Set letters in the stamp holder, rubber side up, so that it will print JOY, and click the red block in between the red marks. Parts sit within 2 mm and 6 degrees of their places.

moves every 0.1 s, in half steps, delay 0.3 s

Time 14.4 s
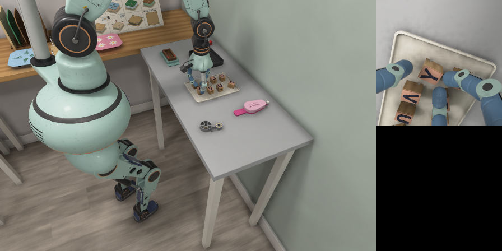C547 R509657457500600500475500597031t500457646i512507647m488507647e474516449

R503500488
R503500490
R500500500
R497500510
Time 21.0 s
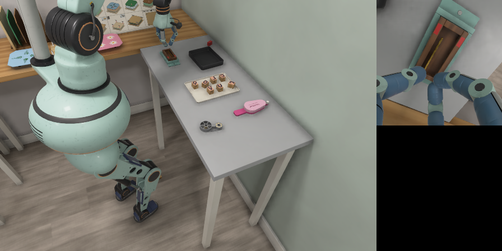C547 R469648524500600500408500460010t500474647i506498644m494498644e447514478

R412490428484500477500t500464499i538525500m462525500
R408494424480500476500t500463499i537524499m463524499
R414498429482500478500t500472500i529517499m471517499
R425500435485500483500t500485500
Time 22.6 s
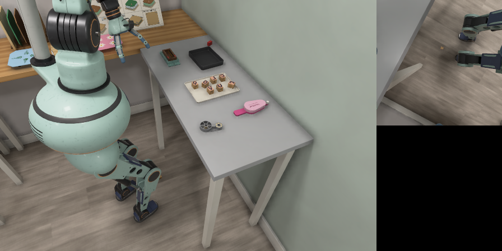C547 R434643493529593479411518458142t500417646i570541647m430541647e423505472

Rt500503500i491495502m509495502
Rt500503501i491495502m509495502
Rt500504501i491495502m509495502
Rt500505501i491495501m509495501
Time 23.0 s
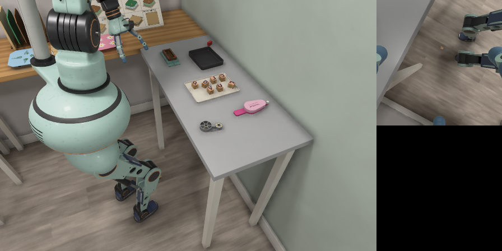C547 R434643493529593479411518458124t500426650i559534651m441534651e423505472

Rt500503500i491495501m509495501
Rt500503500i491495501m509495501
Rt500503500i491495500m509495500 B499501500
Rt500504500i491495500m509495500 B493505502
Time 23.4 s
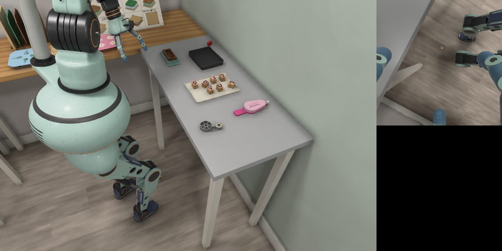C547 R434643493529593479411518458104t500432651i548528653m452528653e423505472

Rt500504500i491495500m509495500 B483512505
R496500498t500505500i491495499m509495499 B471520507
Rt500505500i491495499m509495499 B462525509
Rt500506500i491495499m509495499 B458528510
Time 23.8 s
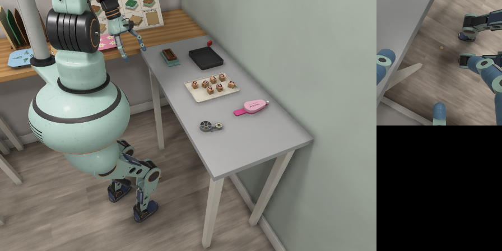C547 R432643493529593479411518457085t500436651i538522653m462522653e419505472

Rt500505499i491495498m509495498 B459528510
Rt500505499i491495498m509495498 B464524509
Rt500505499i491495498m509495498 B474517507
Rt500506499i492495497m508495497 B486510504
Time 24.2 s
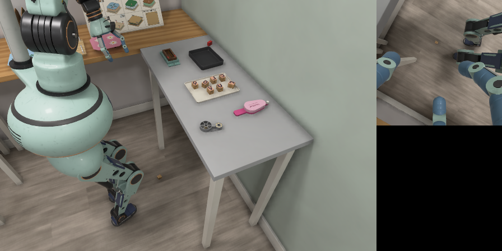C547 R410643489530593480413518455065t500442651i528516652m472516652e397505467

Rt500506499i492495497m508495497
Rt500505498i494496497m506496497
Rt500505498i495497498m505497498
Rt500505498
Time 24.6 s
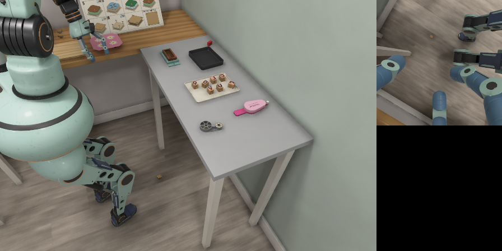C547 R396643486531593481413519453045t500449649i517510649m483510649e388505465

hold
hold
hold
R522514498502508502500
